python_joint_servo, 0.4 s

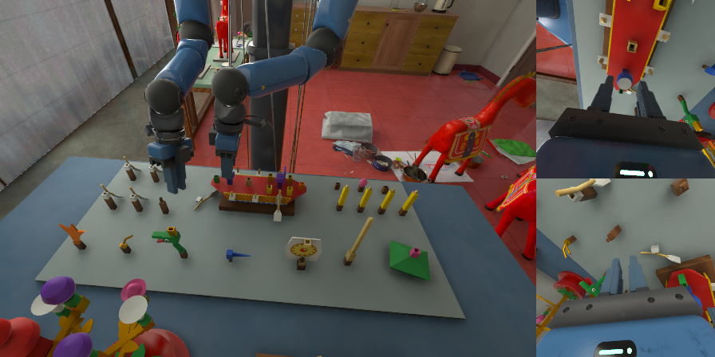R joints -3 -8 97 -1 -72 -63, 451 -200 105, 30 0 -95, -87 41 -27, 16. L joints -41 9 84 4 -90 -47, 390 -73 130, 0 -9 -100, 100 4 0, 42. Torso joints 841. Base. Camera 869 53 560, -72 -3 -69, -7 100 4
right.servo_j([-0.048, -0.132, 1.687, -0.011, -1.252, -1.098])
right.gripper.move(0.016)
left.servo_j([-0.716, 0.152, 1.473, 0.064, -1.566, -0.815])
left.gripper.move(0.042)
torso.move(0.841)
base.move(0.000, 0.000, 0.000)

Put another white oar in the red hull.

right.servo_j([-0.046, -0.184, 1.671, 0.137, -1.134, -1.708])
left.servo_j([-0.473, 0.301, 1.364, 0.357, -1.764, -0.947])
left.gripper.move(0.050)
